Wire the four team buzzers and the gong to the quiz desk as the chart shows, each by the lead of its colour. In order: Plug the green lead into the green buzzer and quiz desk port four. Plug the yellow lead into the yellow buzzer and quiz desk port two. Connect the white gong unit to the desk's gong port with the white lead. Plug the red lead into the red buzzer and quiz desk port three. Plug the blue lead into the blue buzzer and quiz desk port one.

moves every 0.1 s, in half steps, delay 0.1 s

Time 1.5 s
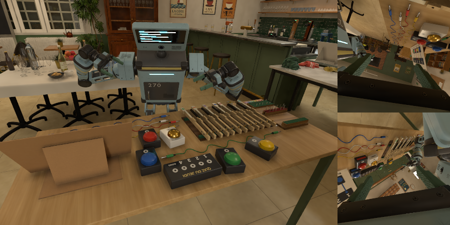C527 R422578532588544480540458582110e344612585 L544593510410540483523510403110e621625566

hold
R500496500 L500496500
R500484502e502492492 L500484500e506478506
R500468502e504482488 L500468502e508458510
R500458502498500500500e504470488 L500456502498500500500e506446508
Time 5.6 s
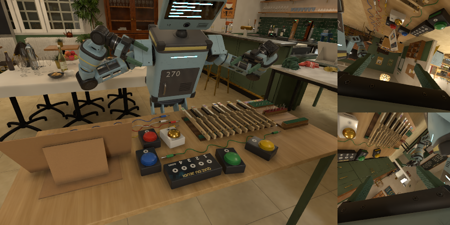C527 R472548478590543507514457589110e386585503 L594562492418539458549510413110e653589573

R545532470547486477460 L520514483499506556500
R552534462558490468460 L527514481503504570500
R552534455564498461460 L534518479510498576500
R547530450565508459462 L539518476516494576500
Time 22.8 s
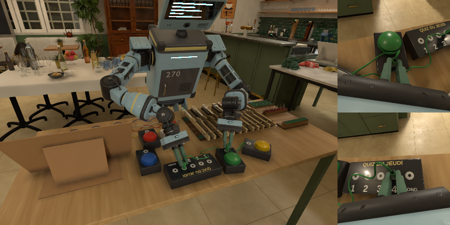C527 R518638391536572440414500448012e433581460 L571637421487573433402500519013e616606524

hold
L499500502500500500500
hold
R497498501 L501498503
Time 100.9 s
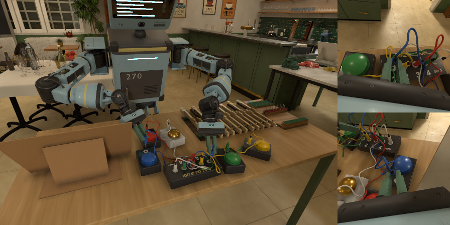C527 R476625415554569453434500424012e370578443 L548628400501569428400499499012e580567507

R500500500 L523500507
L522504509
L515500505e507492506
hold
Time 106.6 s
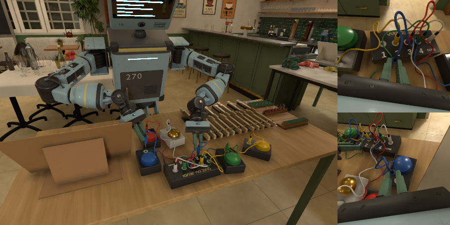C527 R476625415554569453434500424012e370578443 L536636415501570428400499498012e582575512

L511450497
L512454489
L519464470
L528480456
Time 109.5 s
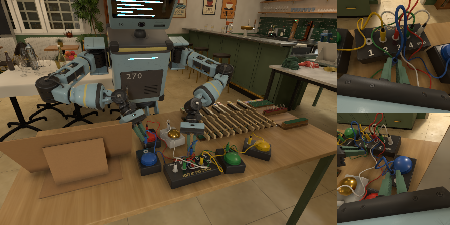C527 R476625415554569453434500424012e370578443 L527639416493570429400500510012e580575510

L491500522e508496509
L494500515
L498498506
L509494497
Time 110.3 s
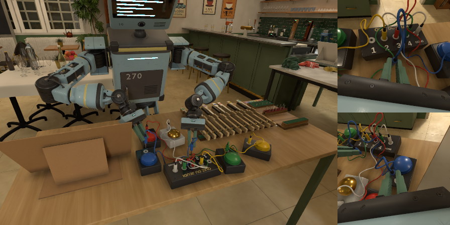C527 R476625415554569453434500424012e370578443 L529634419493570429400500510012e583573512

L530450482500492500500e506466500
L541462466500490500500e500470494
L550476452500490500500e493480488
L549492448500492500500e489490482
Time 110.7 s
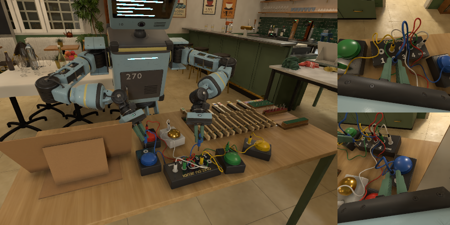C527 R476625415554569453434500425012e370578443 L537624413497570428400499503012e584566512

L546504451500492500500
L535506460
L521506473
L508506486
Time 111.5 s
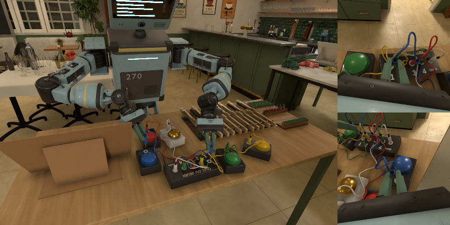C527 R476625415554569453434500424012e370578443 L546625402501570428400499498012e580566508

R498508501502500499500 L499504502
R495514503 L501510504
R495518503502500499500 L501514502
R498520501 L500514500
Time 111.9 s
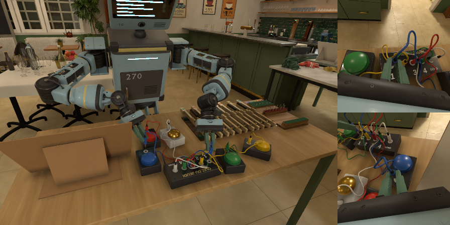C527 R476627416555570454434501424012e370579444 L546627402501570428400499498012e580567508

R500518500 L500512500
R500514500 L500510500
R500512500 L500508500
R500512500 L500508500
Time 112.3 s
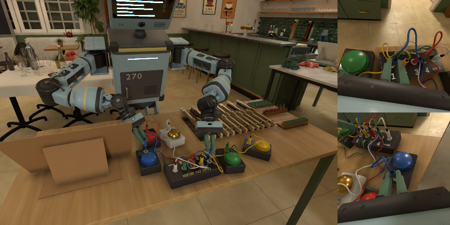C527 R476631416555570454435502424012e369581444 L546629402501570428400499498012e580568508

R500508500
hold
hold
hold
R500502500 L501504504
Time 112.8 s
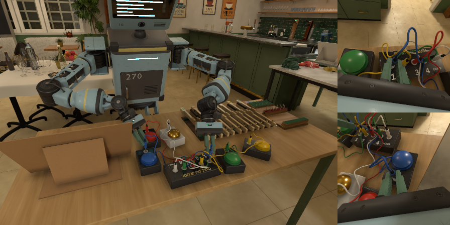C527 R476632416555570454435502424012e369582445 L546630402501569428400499498012e580569508

R500506500 L501508504
R499510502 L501514504502500501500
R499510502 L499514502
R499512502 L499512502
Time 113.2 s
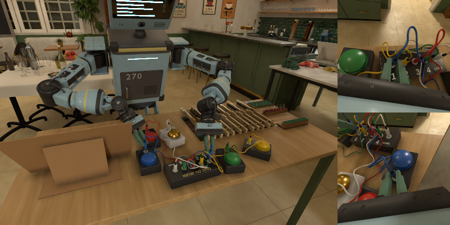C527 R476633416555569454435502424012e370583445 L546631402501569428400499498012e580570508

R500516500 L500516500
R500520500 L500520500
R500518500 L499522502
R500518500 L499522502
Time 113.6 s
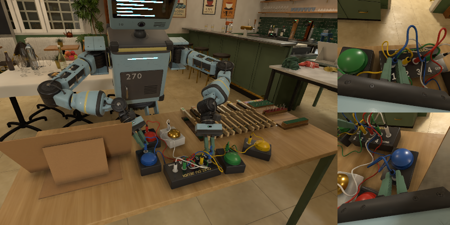C527 R476635416556569454435502424012e370584445 L546633402501569427400499498012e580571508

R500522500 L499524502
R500526500 L499528502e495502496
R500530500 L499532502
R500534500 L501536502
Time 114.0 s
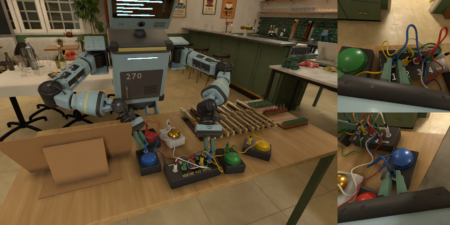C527 R476635416556568453435501424012e370585446 L546633402501568427400499498012e579571508

R500536500 L501540504
R499526502 L501536504
hold
hold
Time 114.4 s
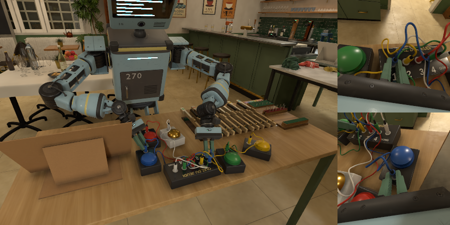C527 R476638416556568453435501424012e370587446 L546637402500568427400499498012e579573507

R498518501 L501516504
R498514501 L501510504
R498508501 L501506504
R498504501 L500500506
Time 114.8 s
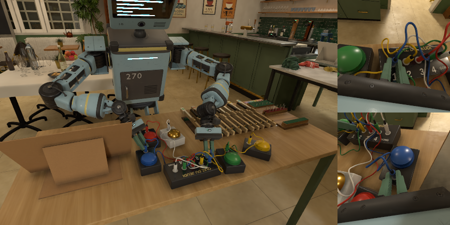C527 R476638416556568453435501424012e370587446 L546637402500568427400499498012e579573507

R498500501e504488495 L500496506
hold
hold
L499498502500500500500
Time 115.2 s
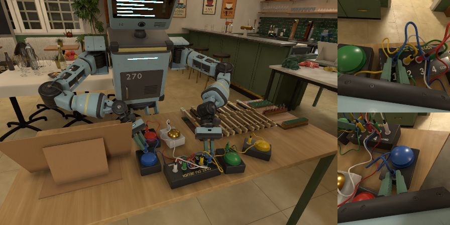C527 R476638416556569454435502424012e370585446 L546637402501570428400499498012e579572507

hold
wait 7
R498500501500500500514 L500498500500500500514
hold
hold
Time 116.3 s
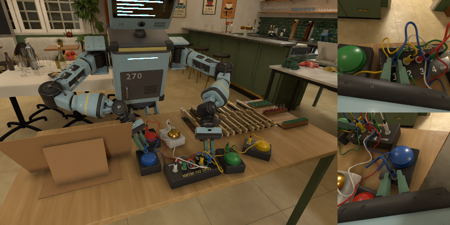C527 R475638416556569454435502424025e370585446 L546637402501570428400499498021e579572507

L500500500
R497496503 L501496504
R488484511 L499484518
R473466521 L500464535
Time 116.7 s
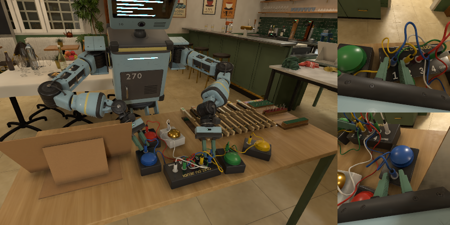C527 R475637416555569454435502424026e369585446 L546636403501570428400499498026e579572507

R457448531 L503446553
R445432538 L505434566
R436420541 L509422576e544454563
R432420540 L511420576
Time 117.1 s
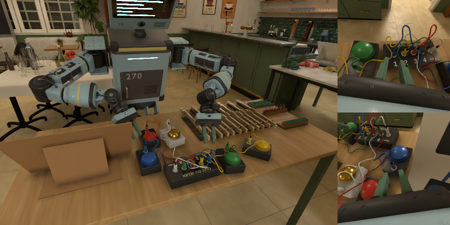C527 R465625423556569454435502424026e360580448 L547623415501569428400499498026e586567516

R437426536 L514424567
R448442526501500502500 L513440554
R462454516e463464520 L511456539
R474470511e475472515 L508470523
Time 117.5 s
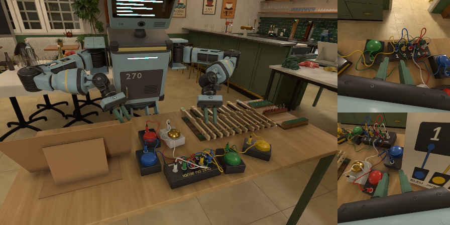C527 R452610430555570454434502424026e346570454 L550608429501569428400500498026e594559530

R488488505 L503486509
hold
hold
hold
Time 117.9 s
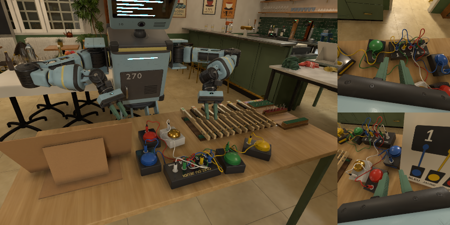C527 R450607431555570454435502424026e343566457 L551605431501569428400499498026e595557533

hold
hold
hold
hold
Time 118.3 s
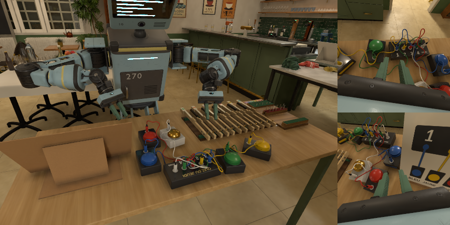C527 R450607431555570454435502424026e343567456 L551605431501569428400499498026e595557533

hold
hold
hold
hold
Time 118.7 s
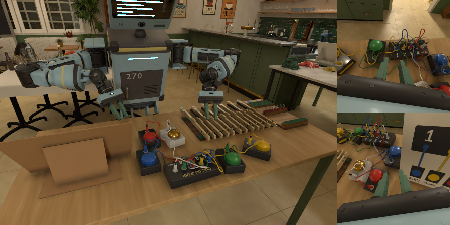C527 R450607431555570454435502424026e343567456 L551605431501569428400499498026e595557533

done
